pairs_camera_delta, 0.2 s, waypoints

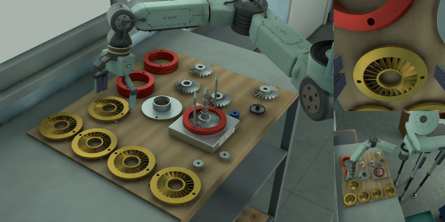R -151 -36 1315, -11 88 47, 75 38 -54, 120. Base. Camera 780, -1 -81 -59

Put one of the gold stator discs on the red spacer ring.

position x=+0 y=+13 z=+8
